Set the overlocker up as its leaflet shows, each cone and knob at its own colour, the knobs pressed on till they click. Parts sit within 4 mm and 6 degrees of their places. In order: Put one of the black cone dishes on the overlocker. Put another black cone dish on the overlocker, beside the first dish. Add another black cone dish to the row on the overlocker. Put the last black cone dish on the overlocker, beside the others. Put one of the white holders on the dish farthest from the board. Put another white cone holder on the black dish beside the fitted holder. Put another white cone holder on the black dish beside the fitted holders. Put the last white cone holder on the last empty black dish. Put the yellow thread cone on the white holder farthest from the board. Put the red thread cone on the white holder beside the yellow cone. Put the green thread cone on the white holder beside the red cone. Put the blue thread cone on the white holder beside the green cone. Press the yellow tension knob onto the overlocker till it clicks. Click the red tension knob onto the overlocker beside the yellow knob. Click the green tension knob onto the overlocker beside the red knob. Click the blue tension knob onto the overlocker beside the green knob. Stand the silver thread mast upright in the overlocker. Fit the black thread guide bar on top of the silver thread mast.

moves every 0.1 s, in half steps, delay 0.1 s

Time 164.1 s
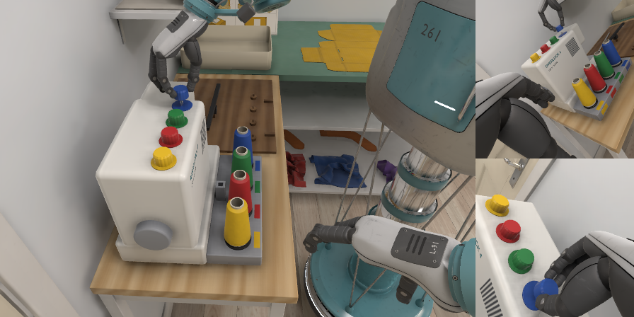C542 R472579391499600500411499455022t515526624i521563626m504564626e519555467 L537592304492596526582521447096t515512623i521394624m504394625e628563284

R498516498
R498514498
R500514500
R502514500
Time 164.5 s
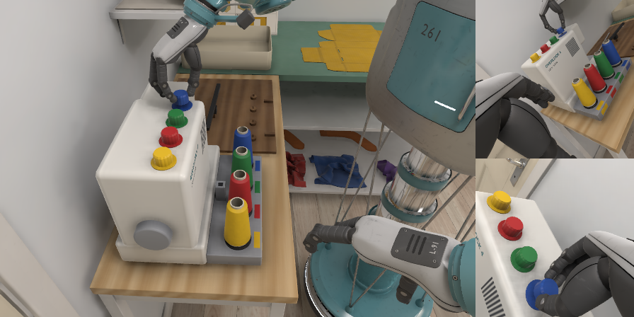C542 R471582391499600500411499455022t515526624i521563626m504564626e519556467 L537592304492596526582521447096t515512623i521394624m504394625e628563284

R500510500
R500504500
hold
hold
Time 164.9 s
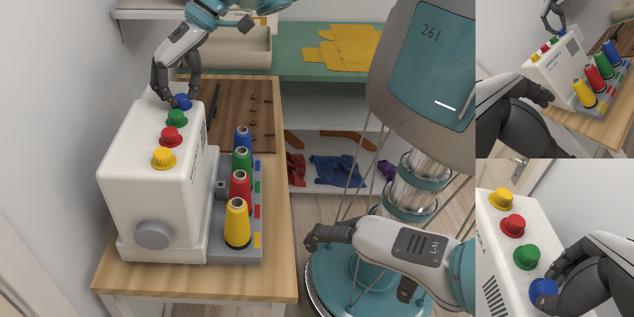C542 R471584391499600500411499455022t515526624i521563626m504563626e520557467 L537592304492596526582521447096t515512623i521394624m504394625e628563284

R500508500t504529489i499481492m500489495
R500512502t505537484i499475489m500486494
R500520502t505538483
R498526502t505538483i499474489m501486494
R498530504
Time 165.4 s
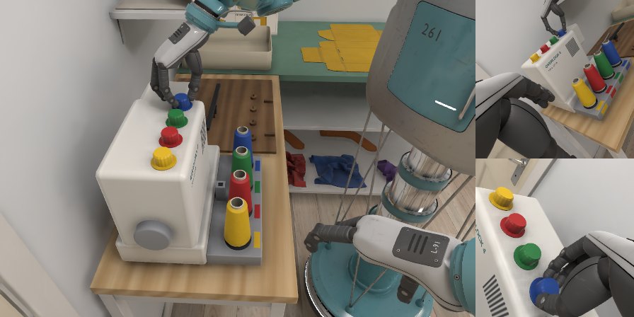C542 R472584391498600499411498455020t516528624i523562625m503563625e520557468 L537592304492596526582521447096t515512623i521394624m504394625e628563284

R498534504
hold
R498530508
R498518506
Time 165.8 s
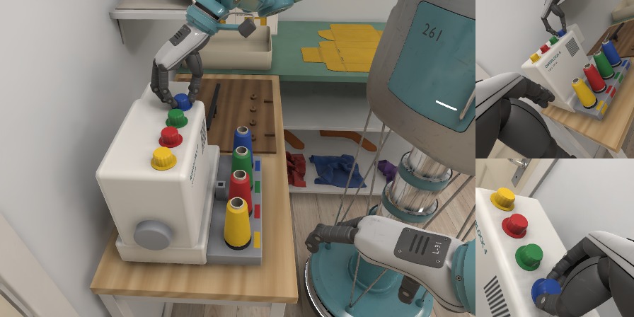C542 R472585390498600499411497454021t516527624i517562625m503562625e520558468 L537592304492596526582521447096t515512623i521394624m504394625e628563284

R498506504
R500496504
R500490504502502498500
R500490504e496488502
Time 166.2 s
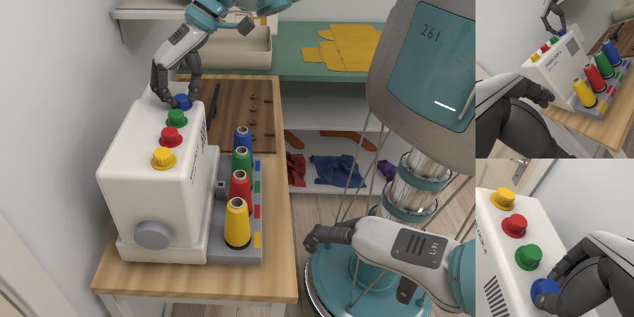C542 R472584390499600500411499454021t517527624i516562625m503562625e520558467 L537592304492596526582521447096t515512623i521394624m504394625e628563284

R500490504
hold
Rt502538483i504473488m502486494
hold
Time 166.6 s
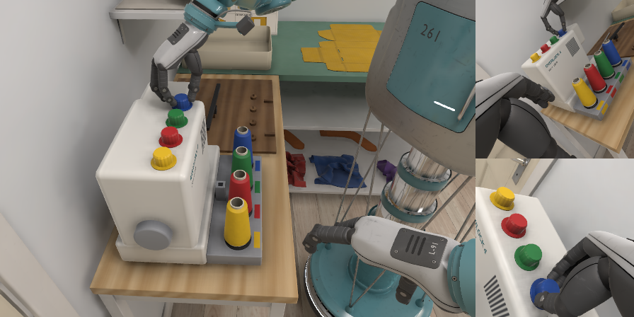C542 R472584391499600500411500454020t518527624i516563625m503562625e519556467 L537592304492596526582521447096t515512623i521394624m504394625e628563284

R500492504t500520494i503485495m501493497
R500494502t499500500i499500500m499500500
R500496502t500499500i499501500m499501500
R500498502t499499500i498501500m500502500
Rt500499499i499501499m500502499
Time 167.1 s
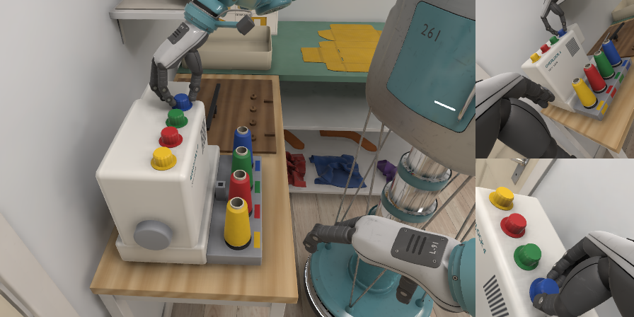C542 R472584391499600500411499455025t518525624i517565626m502565626e519556467 L537592304492596526582521447096t515512623i521394624m504394625e628563284

R500498502t500498499i499502499m500502499
R507486508t499493500i501508500m501507500
R521466519t498495501i502508500
R539464542t498498500i503506499
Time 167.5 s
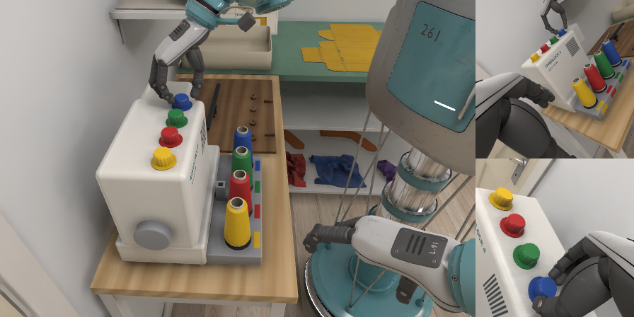C542 R473581393499600500411499455037t517520624i517573626m503571625e519556469 L537592304492596526582521447096t515512623i521394624m504394625e628563284

R558482568t498501500i504501500m501502500
R561506588500502498500i503499500
R554526597500506498500
R542542599500510498500i500498500
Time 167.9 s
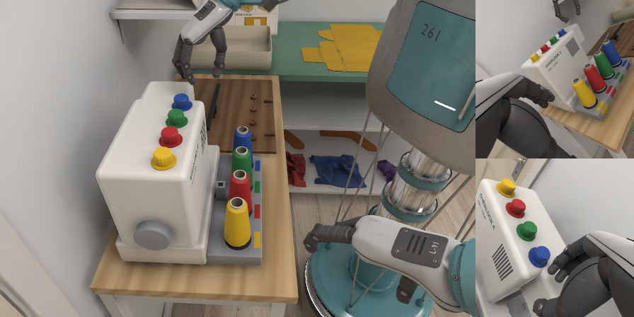C542 R484579407499600500410499456038t515521624i521574625m504572625e522556482 L537592304492596526582521447096t515512623i521394624m504394625e628563284

R526556596500514498500i500499500
R512566595502516498500e553486591
R500572592502516498500
R491574588500516500500
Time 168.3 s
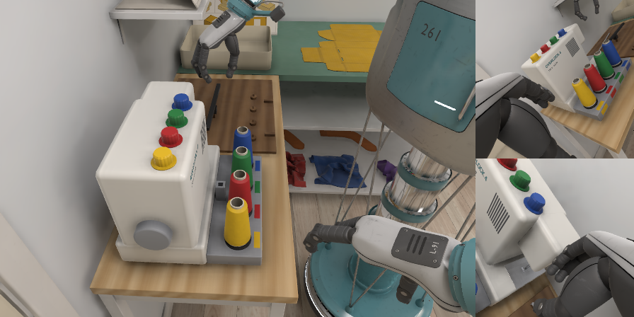C542 R489591427499600500406499465037t515521624i521572625m504573625e533556503 L537592304492596526582521447096t515512623i521394624m504394625e628563284

R483576585500516500500
R475578583500516500500
R467578578500516500500
R459578576500516500500
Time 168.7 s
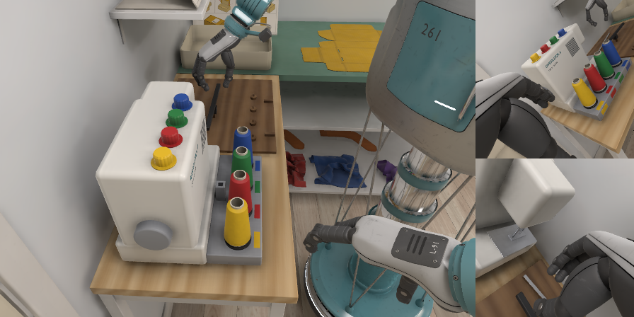C542 R483610447500600500402500478037t515521624i521572625m504573625e544552516 L537592304492596526582521447096t515512623i521394624m504394625e628563284

R451576573500516500500
R446576569500516500500
R440574564500514500500
R438574562500512500500
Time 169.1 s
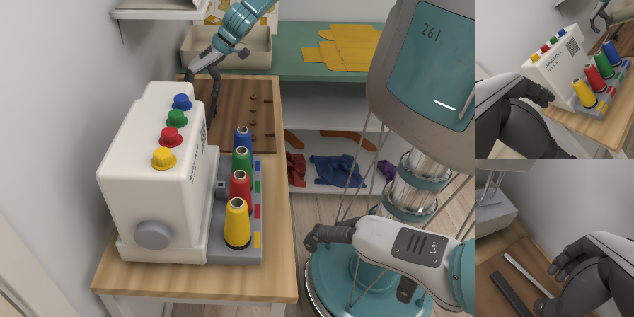C542 R474624460500600500401500488037t515521624i521572625m504573625e545554516 L537592304492596526582521447096t515512623i521394624m504394625e628563284

R434572562
R438564558502504502500
R451552551
R468534534
